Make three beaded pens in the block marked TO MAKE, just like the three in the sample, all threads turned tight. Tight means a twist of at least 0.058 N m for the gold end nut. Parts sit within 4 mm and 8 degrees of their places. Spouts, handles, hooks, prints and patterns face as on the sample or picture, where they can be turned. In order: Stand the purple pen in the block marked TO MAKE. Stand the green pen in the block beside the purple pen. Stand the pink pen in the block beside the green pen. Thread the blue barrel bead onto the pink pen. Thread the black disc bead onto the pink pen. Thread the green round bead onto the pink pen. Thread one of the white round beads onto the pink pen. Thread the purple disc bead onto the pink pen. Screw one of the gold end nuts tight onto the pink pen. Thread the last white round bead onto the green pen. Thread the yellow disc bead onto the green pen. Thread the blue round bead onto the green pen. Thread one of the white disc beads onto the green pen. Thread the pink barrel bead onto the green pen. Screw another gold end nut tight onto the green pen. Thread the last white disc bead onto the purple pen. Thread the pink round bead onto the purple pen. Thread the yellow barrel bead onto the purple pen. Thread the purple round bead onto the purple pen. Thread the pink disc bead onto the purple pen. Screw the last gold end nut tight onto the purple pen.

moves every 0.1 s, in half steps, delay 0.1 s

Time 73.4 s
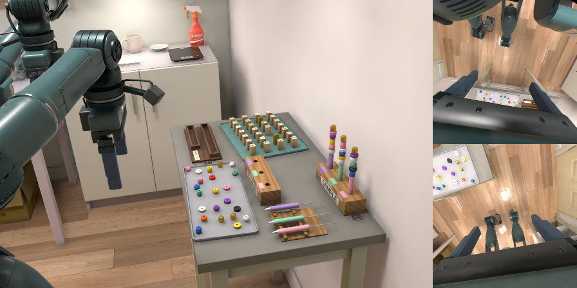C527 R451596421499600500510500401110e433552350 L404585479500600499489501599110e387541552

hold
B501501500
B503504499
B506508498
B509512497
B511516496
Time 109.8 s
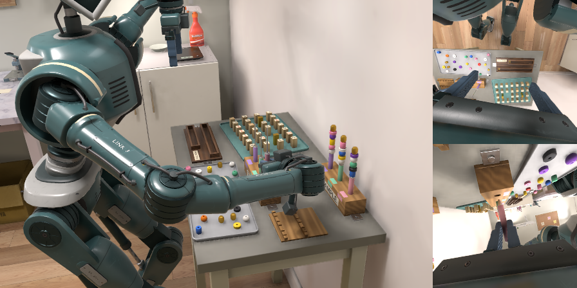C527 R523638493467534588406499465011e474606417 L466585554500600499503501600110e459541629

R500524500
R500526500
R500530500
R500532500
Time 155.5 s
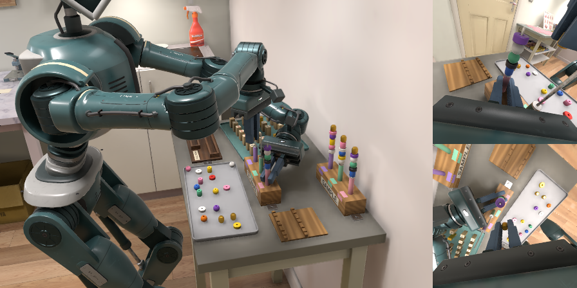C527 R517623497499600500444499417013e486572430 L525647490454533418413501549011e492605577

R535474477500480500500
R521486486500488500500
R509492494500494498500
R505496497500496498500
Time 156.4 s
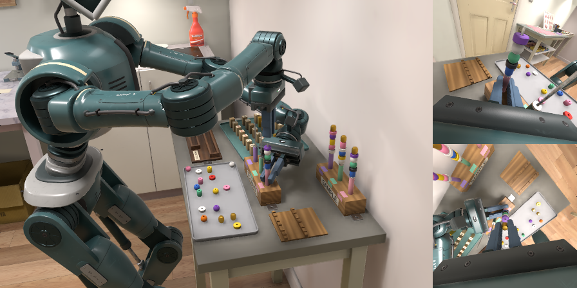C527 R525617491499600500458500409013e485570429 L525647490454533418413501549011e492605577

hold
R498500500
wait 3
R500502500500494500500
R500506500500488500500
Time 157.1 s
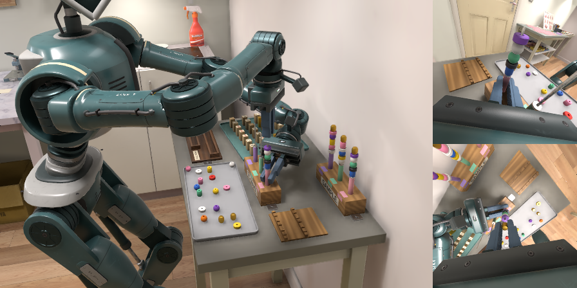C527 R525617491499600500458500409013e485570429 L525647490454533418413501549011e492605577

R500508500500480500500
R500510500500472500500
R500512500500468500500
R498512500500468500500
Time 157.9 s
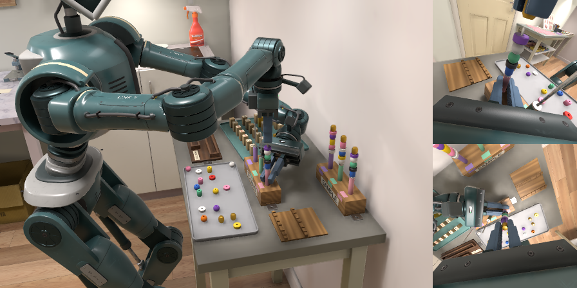C527 R524621491499600500492500400013e485572429 L525647490454533418413501549011e492605577

R500512500
R500512500
hold
hold
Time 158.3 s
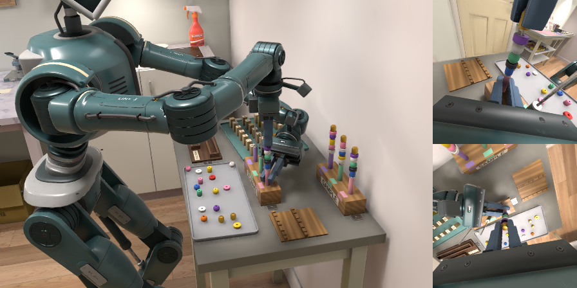C527 R524624492499600500495500400013e486573429 L525647490454533418413501549011e492605577

hold
hold
R500500500500526500500e500492502
R500500500500554500500
R500500498500580500500
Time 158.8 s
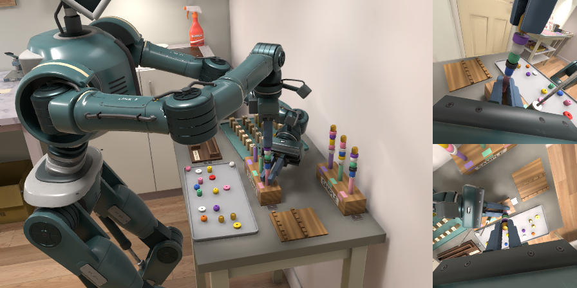C527 R524624492499600500489500401013e486573429 L525647490454533418413501549011e492605577

R500500498500600500500
R500500498500610500500
R498500500500612500500
R498500499500610500500e500490502
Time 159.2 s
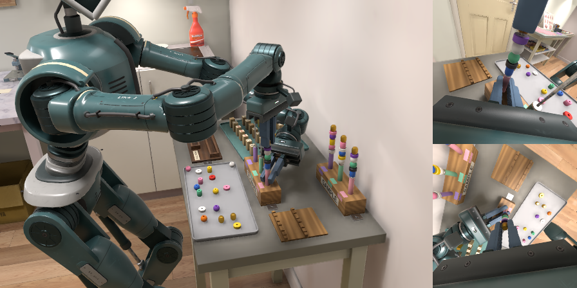C527 R524624491499600500429500430013e485572428 L525647490454534418413501549011e492605577

R498500499500612500500
R500500498500612500500
R500500500500612500500
R500500500500612500500
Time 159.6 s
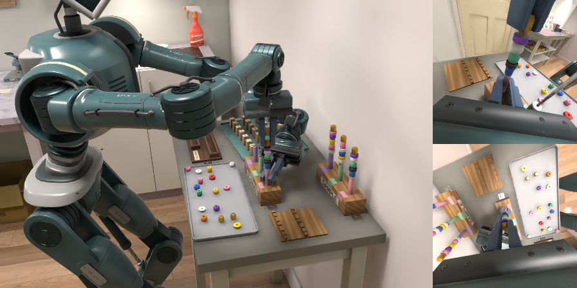C527 R524624491499600500400499503013e485571428 L525647490454534418413501549011e492605577

R498500500500612500500 L500500500500500500500
R498500500500612500500e498486500
R499502502500612500500
R499502502500612500500
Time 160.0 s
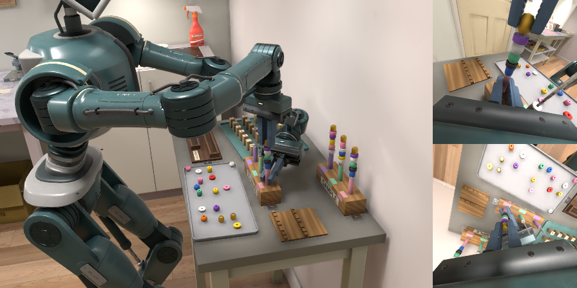C527 R524624491499600500434500575013e485570428 L525647490454534418413501549011e492605577

R500502502500612500500
R500502500500610500500
R500502502500612500500
R500502502500612500500
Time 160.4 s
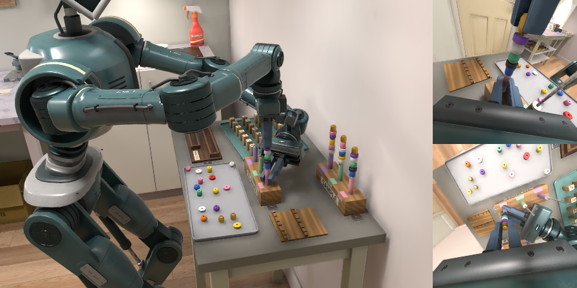C527 R524624492499600500509500600013e485568429 L525647490454534418413501549011e492605577

R500502502500612500500
R500502500500612500500e499486502
R500502500500612500500
R502502500500612500500
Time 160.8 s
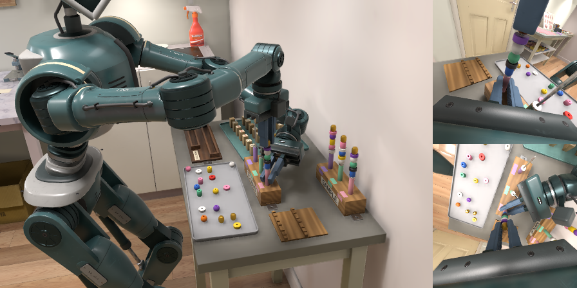C527 R524624492499600500579501562013e485566429 L525647490454534418413501549011e492605577

R502502500500608500500
R502502500500590500500
R500502500500570498500
R500502500500540498500
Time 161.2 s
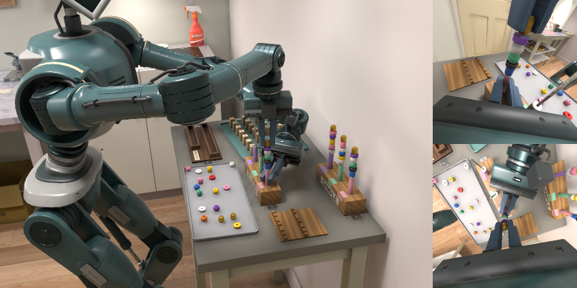C527 R524624492499600500600501491013e485564429 L525647490454534418413501549011e492605577

R500502500500514500500
hold
hold
R500502500500500500510
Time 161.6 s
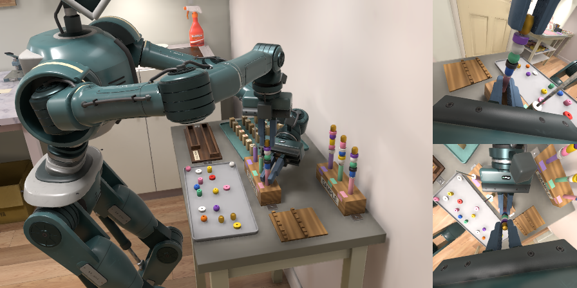C527 R524624492499600500596501474013e485564429 L525647490454534418413501549011e492605577

hold
hold
hold
R500500500500494500500
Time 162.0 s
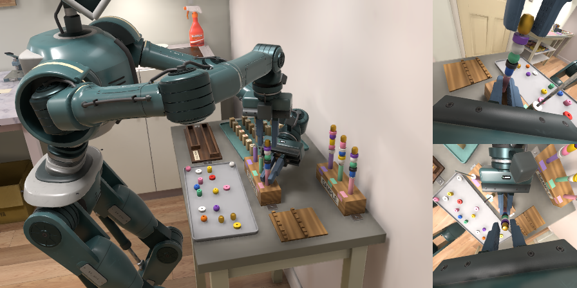C527 R524625492499600500596501473023e485564429 L525647490454534418413501549011e492605577

R500500500500474500500
R500500500500448500500
R500500500500418500500
R500500500500398500500
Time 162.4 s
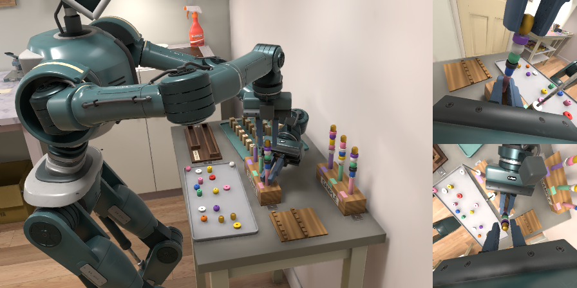C527 R524625492499600500600501492023e485565429 L525647490454534418413501549011e492605577

R500500500500388500500
R500500500500386500500
R500500500500386500500e500502500
R500498500500386500500
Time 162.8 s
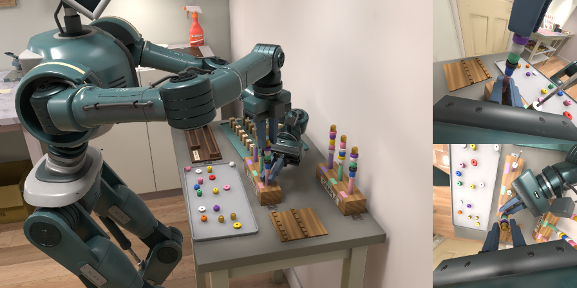C527 R524625492499600500577501564023e485567429 L525647490454534418413501549011e492605577

R500498500500386500500
R500500500500384500500
R500500500500384500500
R500500500500386500500
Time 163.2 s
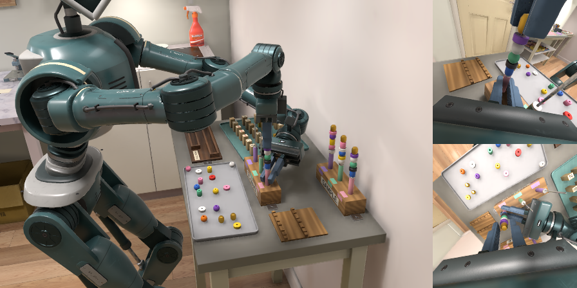C527 R524624492499600500503500600023e485568429 L525647490454534418413501549011e492605577

R500500500500386500500
R500500500500386500500
R500500500500386500500
R500500500500386500500
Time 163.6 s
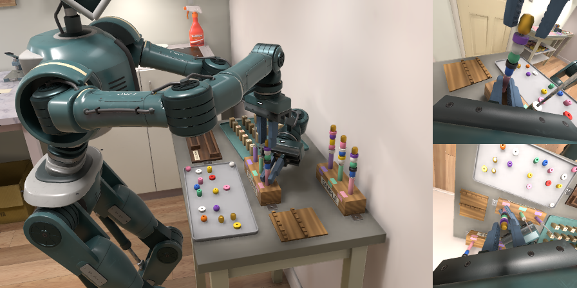C527 R524624492499600500428499570023e485570429 L525647490454534418413501549011e492605577

R500500500500384500500e500498500
R500500500500386500500
R500500500500386500500
R500502500500386500500
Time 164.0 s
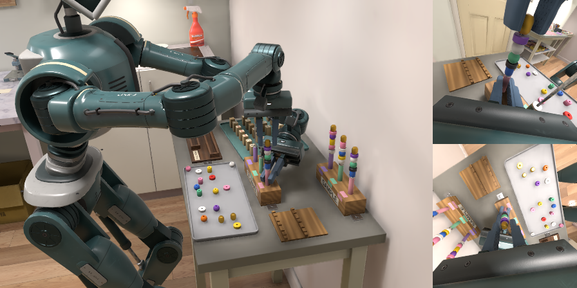C527 R524624492499600500400499494023e485571429 L525647490454534418413501549011e492605577

R500500500500384500500
R500498500500386500500
R500500500500386500500
R500500500500384500500
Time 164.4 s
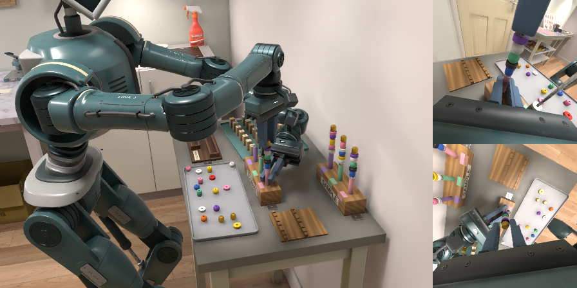C527 R524624492499600500437500422023e485572429 L525647490454534418413501549011e492605577

R500500500500384500500
R500500500500386500500
R500500498498386500500
R500500498498388500500
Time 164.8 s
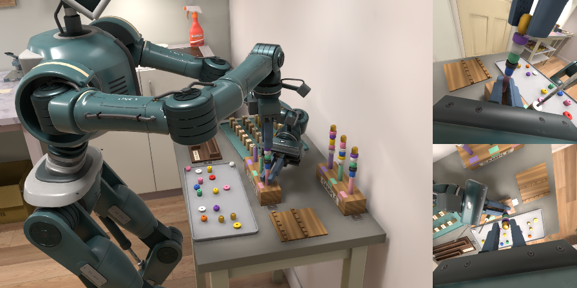C527 R524624492499600500515501401023e486574428 L525647490454534418413501549011e492605577

R498500500500406500500
R500500502500428500500e500494502
R500500500500460500500
hold
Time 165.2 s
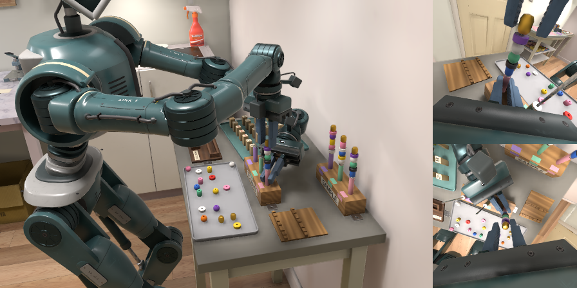C527 R524624492499600500574501433023e486574429 L525647490454534418413501549011e492605577

hold
R500500500500500500484
hold
hold
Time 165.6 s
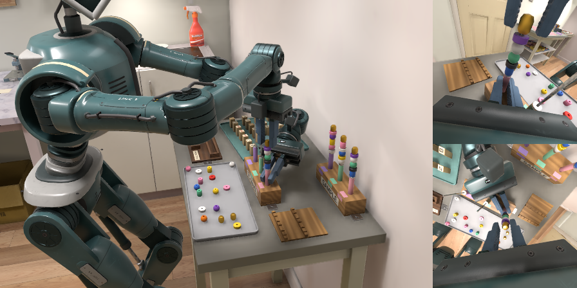C527 R524624492499600500578501438023e486574428 L525647490454534418413501549011e492605577

hold
R500500500500504500500
R500500500500526500500
R500500500500552500500
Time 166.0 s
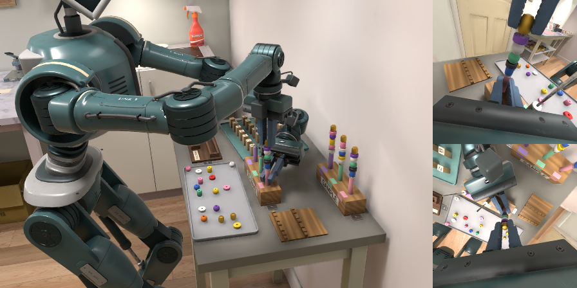C527 R524624492499600500578501437013e486574428 L525647490454534418413501549011e492605577

R500500500500582500500
R500500500500602500500
R500500500500612500500
R498500500500614500500
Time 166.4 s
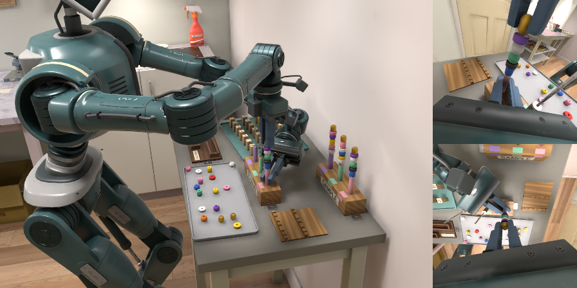C527 R524624491499600500534500406013e486573428 L525647490454534418413501549011e492605577

R498500500500614500500
R500500500500614500500e500492502
R500500500500614500500
R500500502500616500500
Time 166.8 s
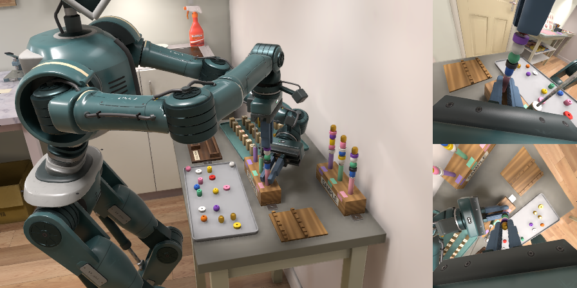C527 R524624491499600500454499411013e485573428 L525647490454534418413502549011e492605577

R498500500500616500500
R500500500500614500500
R500500500500614500500e498490499
R500500500500616500500
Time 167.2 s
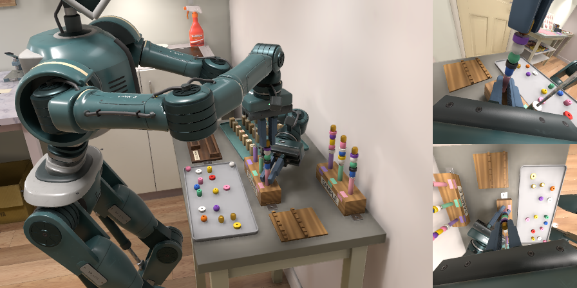C527 R524624492499600500403499475013e485572429 L525647490454533418413501549011e492605577

R500500500500616500500
R500500500500614500500
R500500500500614500500
R500500500500614500500
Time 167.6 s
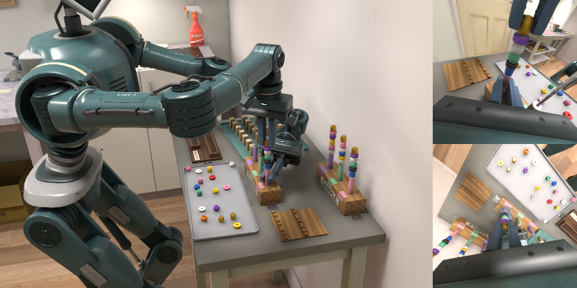C527 R524624492499600500417499555013e485570429 L525647490454534418413501549011e492605577

R500500500500616500500e498488499
R500500500500616500500
R500500500500616500500
R500500502500614500500
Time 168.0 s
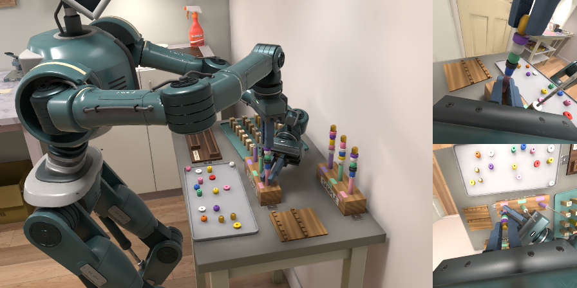C527 R524624491499600500485500599013e485568429 L525647490454534418413501549011e492605577

R500500500500614500500
R500500500500614500500
R500500500500616500500
R500500500500614500500e499484502
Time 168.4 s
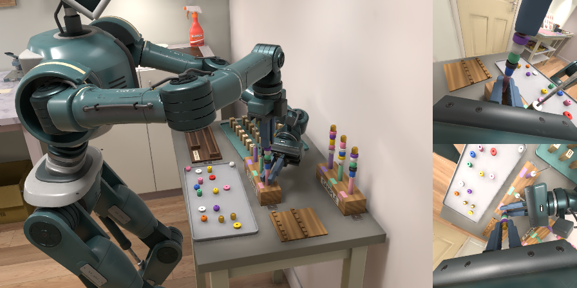C527 R524625492499600500563501578013e485567429 L525647490454534418413501549011e492605577

R500500500500614500500
R500500500500612500500
R500500500500594500500
R500500500500572500500
